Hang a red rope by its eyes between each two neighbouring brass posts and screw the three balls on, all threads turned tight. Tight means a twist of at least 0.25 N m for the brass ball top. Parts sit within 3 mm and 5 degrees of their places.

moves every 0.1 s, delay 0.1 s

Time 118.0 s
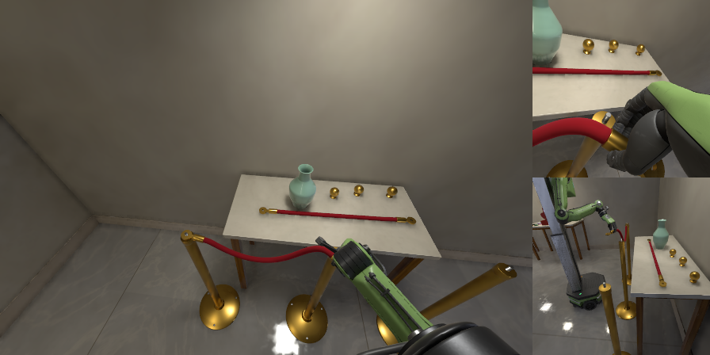C542 R554666336487599507570505571022t515527624i524564625m507564625r490543555e581626251

R492503542496485493500
R492505539496485494500
R494511529497488496500
R497516517499491498500
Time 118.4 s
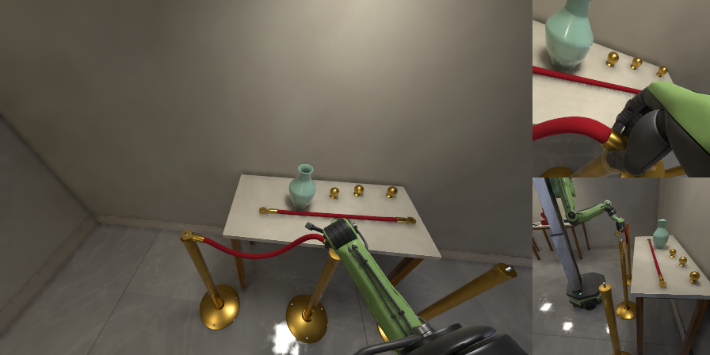C542 R551668355496600499551503586022t515527624i524564625m507564625r490543555e569631267

R499518506500494499500
R500515500500496500500
R499509498
R499504499
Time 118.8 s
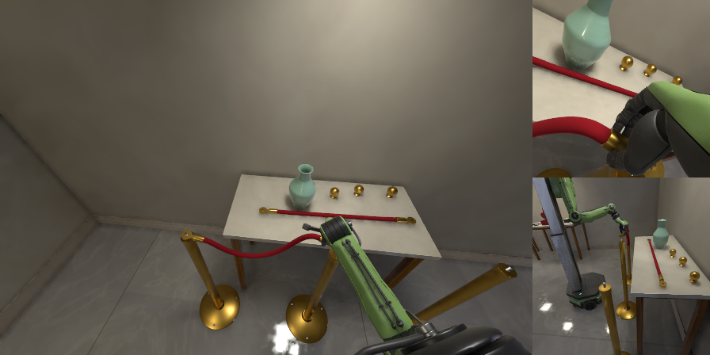C542 R551675357498600497545504589022t515527624i524564625m507564625r490543555e567632267

hold
hold
hold
hold
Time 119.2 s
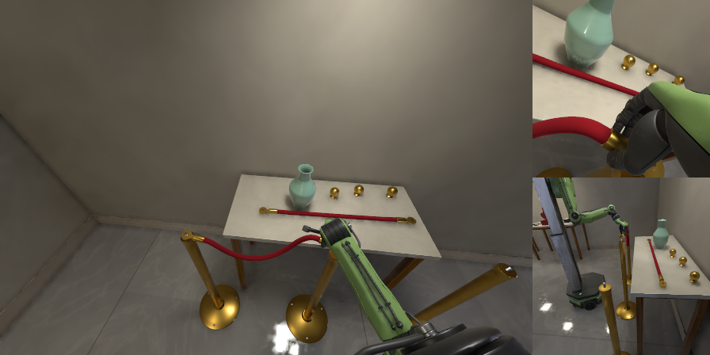C542 R551676357497600497544504589022t515527624i524564625m507564625r490543555e567632266

Rt500520494i499493498
hold
hold
hold
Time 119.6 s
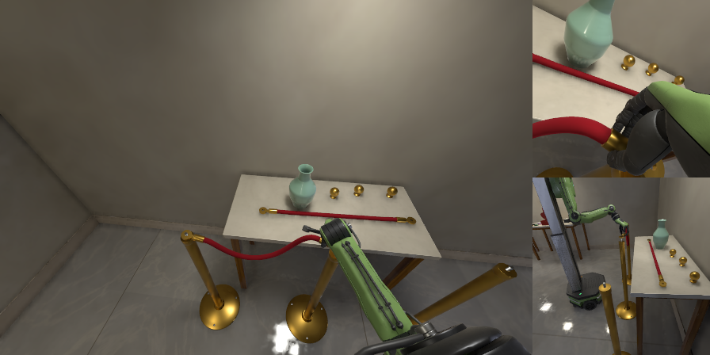C542 R551676357497600497545504589022t515527624i524564625m507564625r490543555e567632266

hold
R499501499500498499500
R498502499501496499500
R498504499
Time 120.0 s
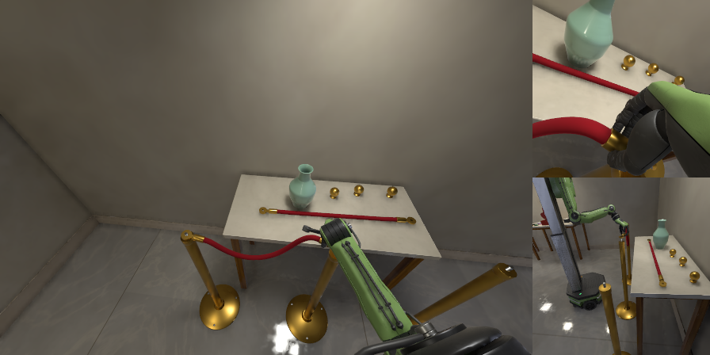C542 R551676357498600497543504590022t515527624i524564625m507564625r490543555e567632266

R499504499500498500500
R499505500
R499505500500499500500
R500504500
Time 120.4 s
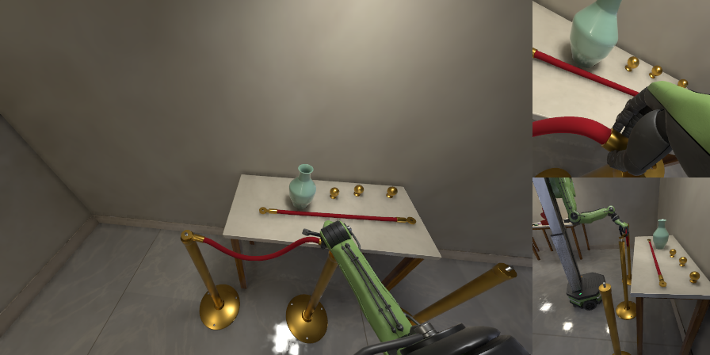C542 R550678357498600497540503591022t515527624i524564625m507564625r490543555e566633265

R500505499500499500500
R499506499
R499507499500499500500
R500507499500499500500
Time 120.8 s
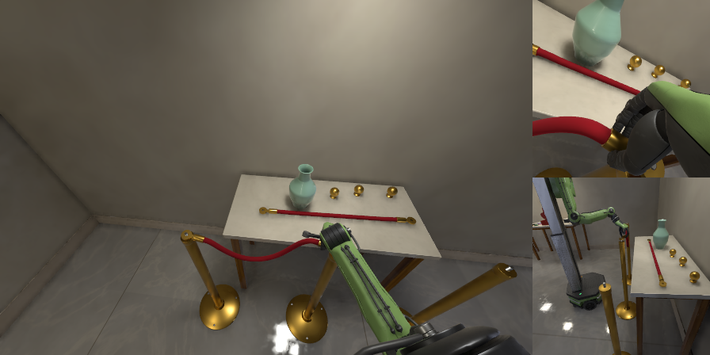C542 R550680357498600497539503592022t515527624i524564625m507564625r490543555e566633265

R500507499500499500500
R499506499500499500500
R499506499500499500500
R499504500
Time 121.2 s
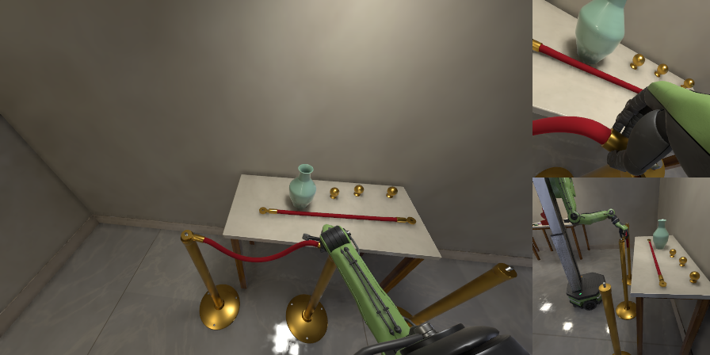C542 R550683356498600497538504592022t515527624i524564625m507564625r490543555e566633264

hold
hold
hold
hold
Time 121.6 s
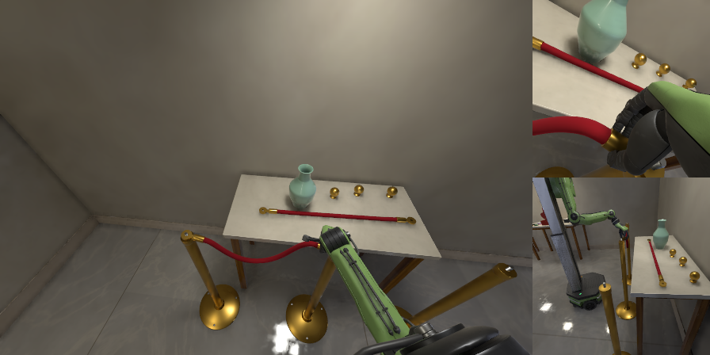C542 R550684356498600497537504593022t515527624i524564625m507564625r490543555e565633264

hold
hold
hold
R498502497501498500500t501510497i500497499m499494497
R498505494501496500500t501500500i500499500m500499500
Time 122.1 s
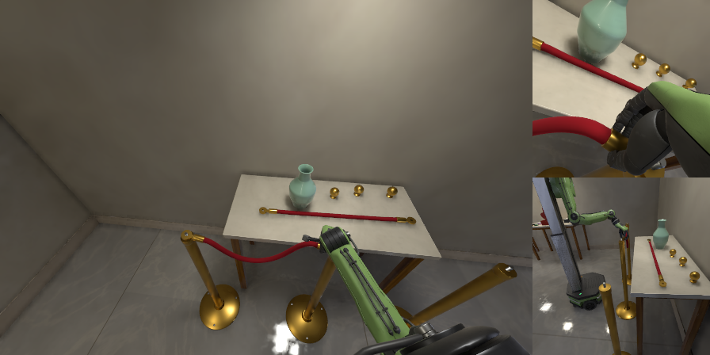C542 R550684356498600497537504593022t515527624i524564625m507564625r490543555e565633264

R498505492500496499500t500498500i500502500m500501500
R498503493500496499500m500502500
R498502495500496499500
R498503494500496499500
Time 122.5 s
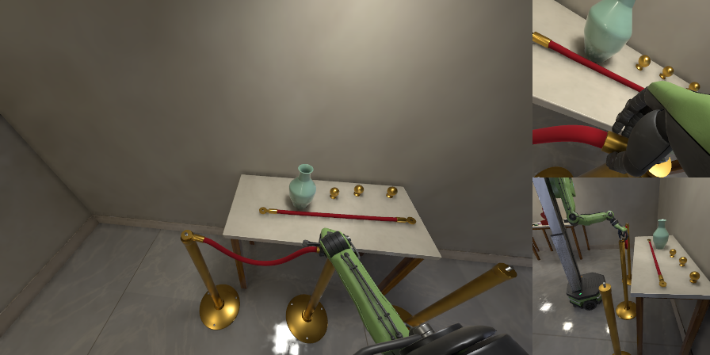C542 R549686354499600498532502595026t515525624i524566625m507566626r490543555e566634261

R498503494500497499500
R499502494501497499500m500498500
hold
Rm500497499
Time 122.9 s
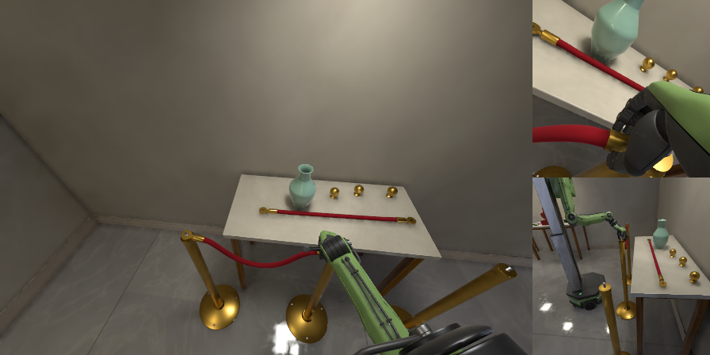C542 R549687352501600498527501596027t515525624i524567625m506568626r490543555e566634259

R499500500500500500500
hold
hold
hold
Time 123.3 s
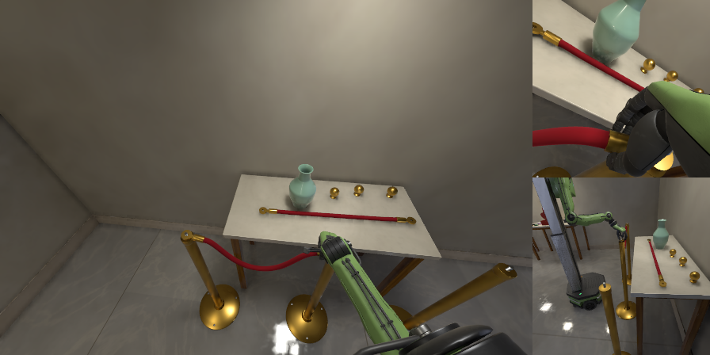C542 R549687352501600499527501596027t515525624i524567625m506567625r490543555e566634258

Rm501497499
Rt500501500
hold
hold
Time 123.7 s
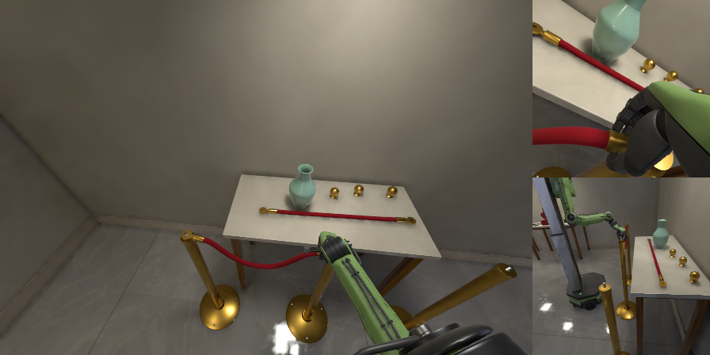C542 R549687352501600499527501596027t515525624i524567625m507566625r490543555e566634258

Rm499497499
Rt500496500i500505500m499504499r500499501
Rt500489499i500511500m499512499r500499505
Ri500511500m499514499r500499505
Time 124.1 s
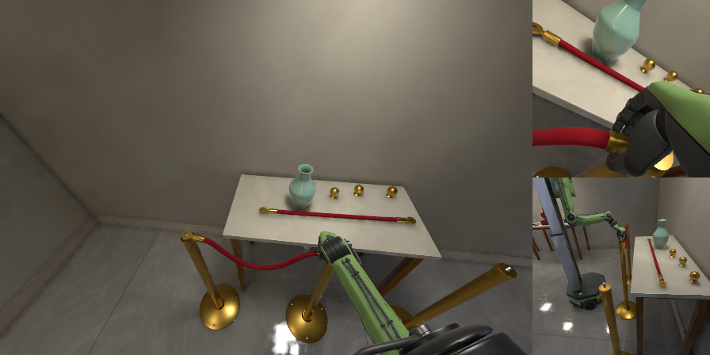C542 R549687352501600499527501596028t515524625i524567625m507567625r490543555e566634258

Rt500493500m500509500r500499505
Rt500499500r500499505
Rm500499501r500499505
R500496500r500499504
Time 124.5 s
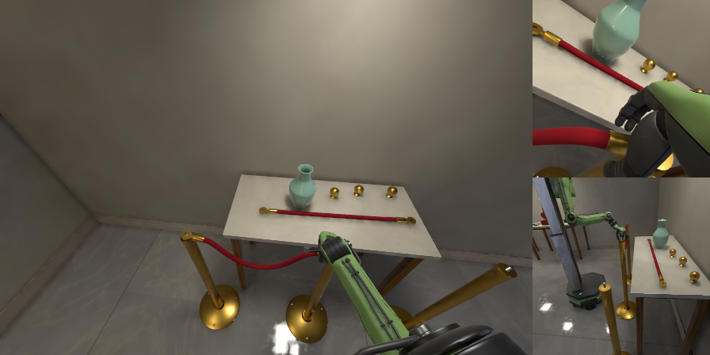C542 R549687352501600499527501596049t514515624i524578625m507579625r490541563e566634258

R500482500500500499500
R500466500502500497500
R501454500505499497500
R503453500508495496500
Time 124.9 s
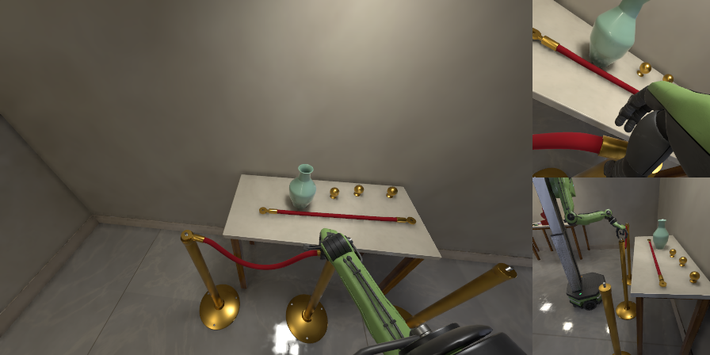C542 R549678352503600501527498596048t514515624i524578625m506578625r490540566e570632259

R506465500513488496500
R509480501517482496500
R510490501517479497500
R509493501516477497500
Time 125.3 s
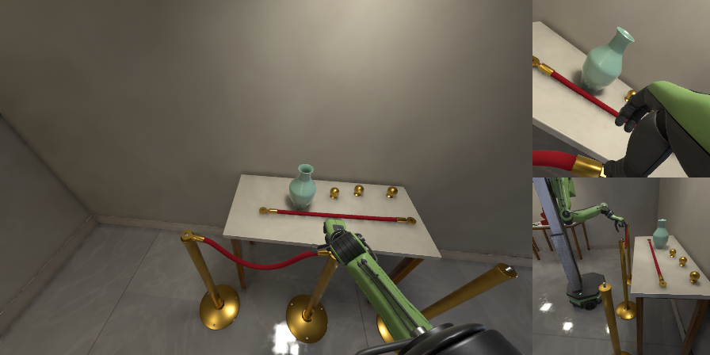C542 R552665353507598518512481597048t515515624i524578625m506578625r490540566e581627254

R509494502515476498500
R509494502514476498500
R509494503512476500500
R509494503511477502500
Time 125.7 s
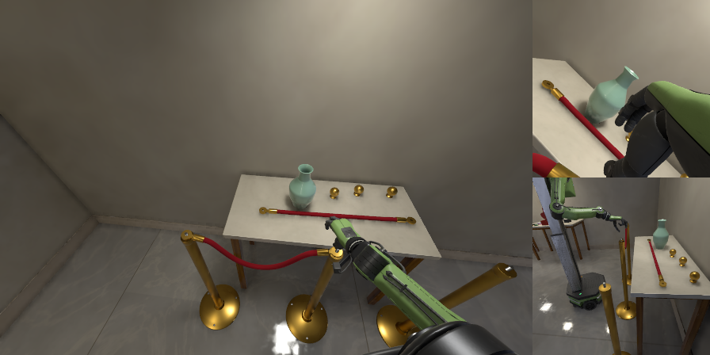C542 R555662354500592540479461590048t514515624i524578625m506578625r490540566e597614250

R509494503510479504500
R509494503510481507500
R510494504511484510500
R511494503512487513500
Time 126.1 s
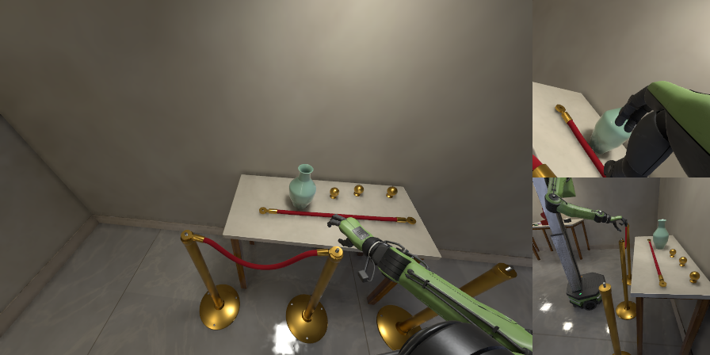C542 R559659356479583552455444570048t514515624i524578625m506578625r490540566e605603254

R511494503513490514500
R511493503513492515500
R510493504513494514500
R509494503511496511500
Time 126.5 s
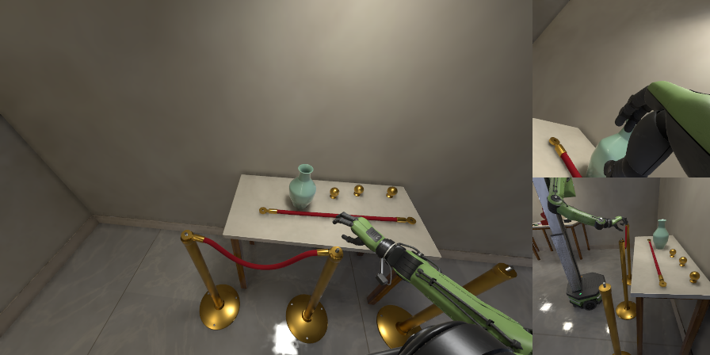C542 R563656358456566561460425552048t514515624i524578625m506578625r490540566e601608256

R505497502506498506500
hold
R499499500
hold
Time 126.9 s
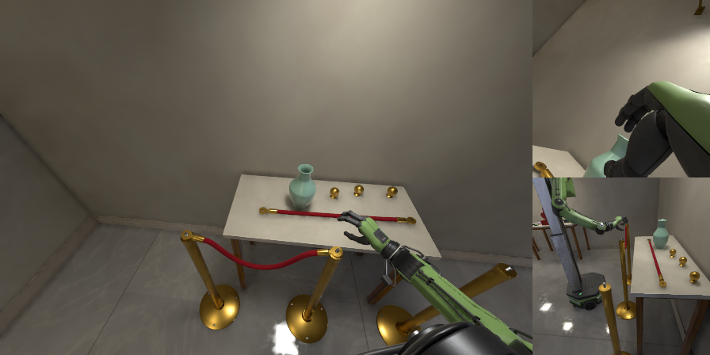C542 R565655359450558564465418546048t514515624i524578625m506578625r490540566e599611257

B500500501
B500500504
B500500511
B500500519
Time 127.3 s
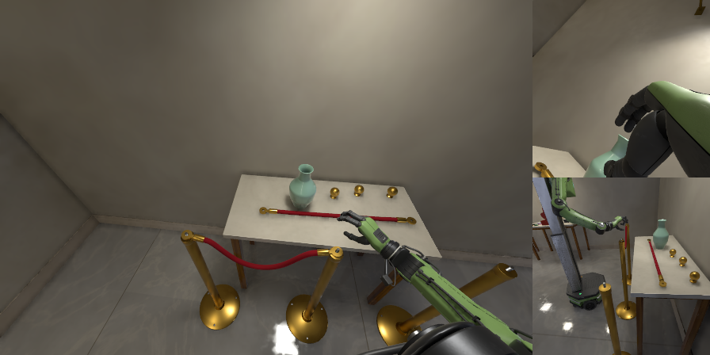C542 R564654359450558564465418546048t514515624i524578625m506578625r490540566e599611257

R499500500 B500500528
R498500500 B500500535
B500500542
B500500548
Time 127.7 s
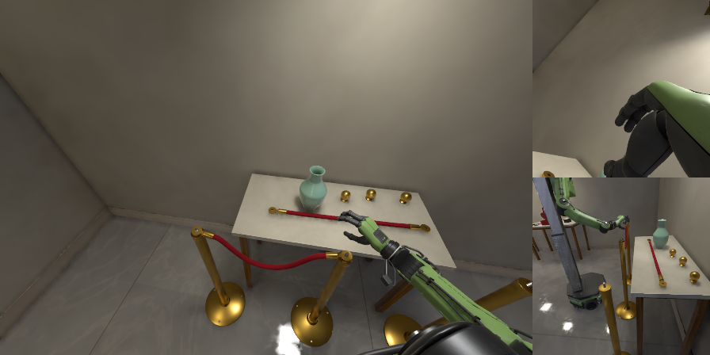C542 R564654359449558564465418546048t514515624i524578625m506578625r490540566e599611257

B500500554
B500500560
R499499501501500500500 B500500566
B500500571
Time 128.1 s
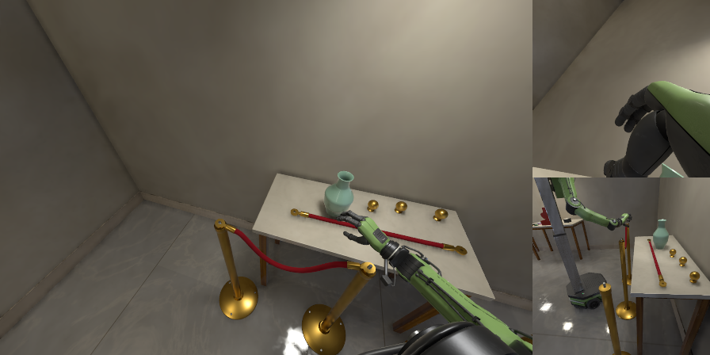C542 R564654359449558564465418546048t514515624i524578625m506578625r490540566e599611257

B500500575
R499500499 B500500579
B500500582
B500500584
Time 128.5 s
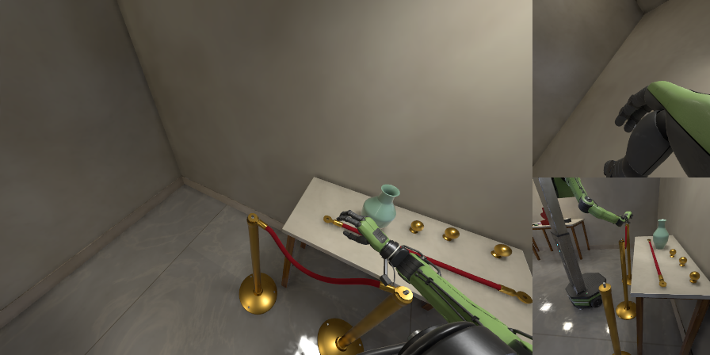C542 R564654359449557565465418545048t514515624i524578625m506578625r490540566e598611257

B500500586
B500500588
B501500589
B501500589
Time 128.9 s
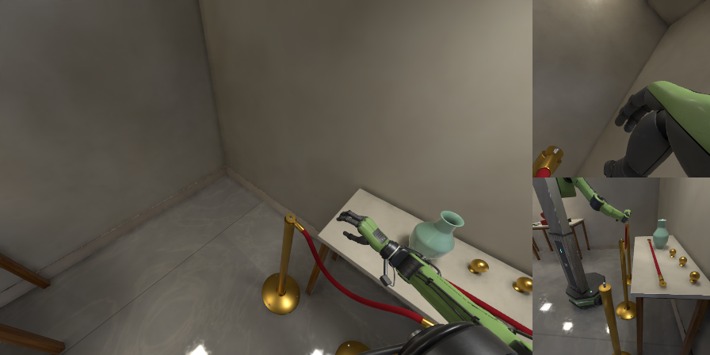C542 R564654359449557565465418545048t514515624i524578625m506578625r490540566e598611257

B500500587
B500500586
B500500584
B500500581
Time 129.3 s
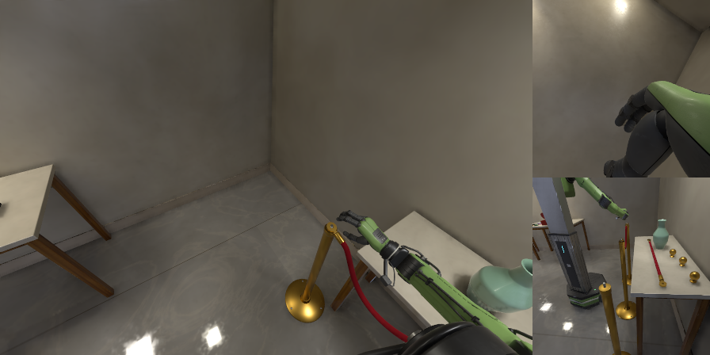C542 R564654359449557565465418545048t514515624i524578625m506578625r490540566e598611257

B500500577
B500500573
B500500568
B500500563
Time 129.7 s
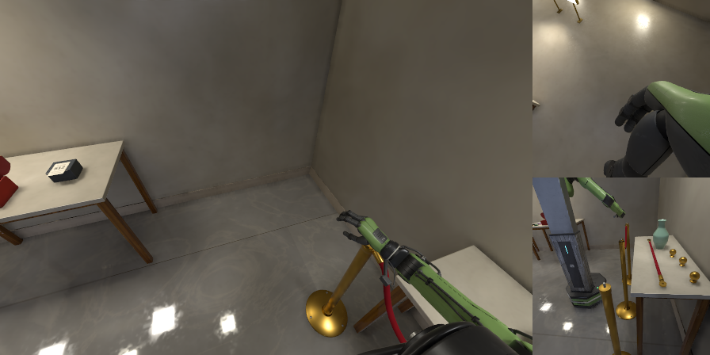C542 R564654359449557565464418545048t514515624i524578625m506578625r490540566e598611257

B500500557
R500500500 B500500551
B500500544
B500500538
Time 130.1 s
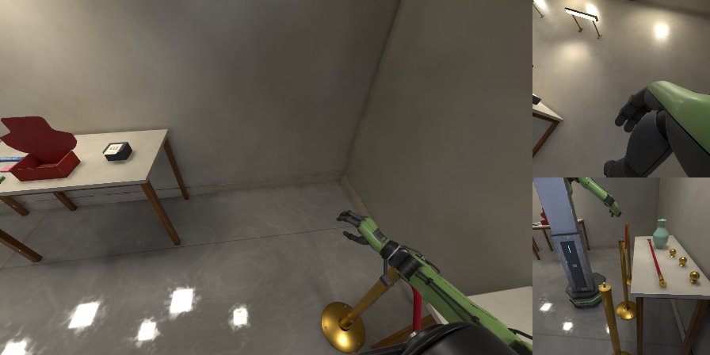C542 R564654359449557565464418545048t514515624i524578625m506578625r490540566e599611257

B500500531
R501500500 B500500523
B500500515
R501500499
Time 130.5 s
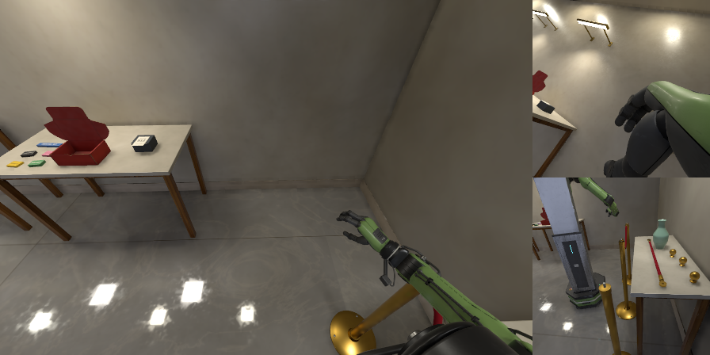C542 R564654359450557565465418545048t514515624i524578625m506578625r490540566e599611257

B498500502
B491500500
B482500500
B473500499
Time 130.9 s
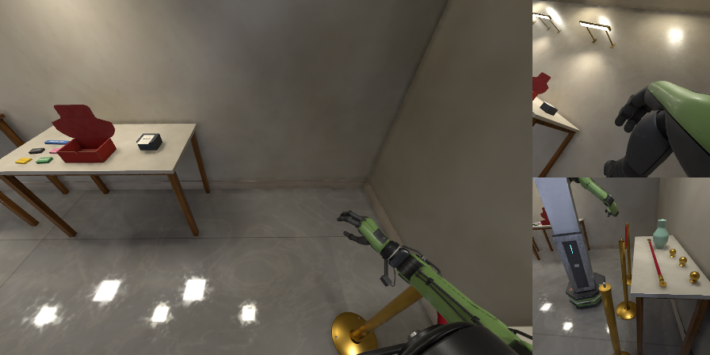C542 R564655358449557564465418545048t514515624i524578625m506578625r490540566e599611256

B465500499
B458500499
B451500500
B444500500
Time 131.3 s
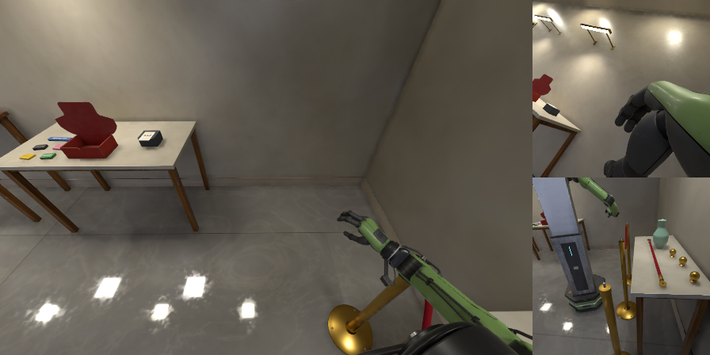C542 R564654359449557565465418545048t514515624i524578625m506578625r490540566e599611257

B438500500
B434500500
B431500501
B428500501
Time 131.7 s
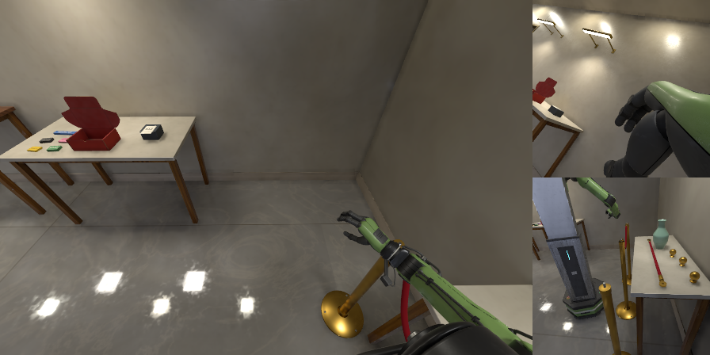C542 R564654359449557565465418545048t514515624i524578625m506578625r490540566e599611257

B427500501
B426500501
B426500501
R500500500 B427500500
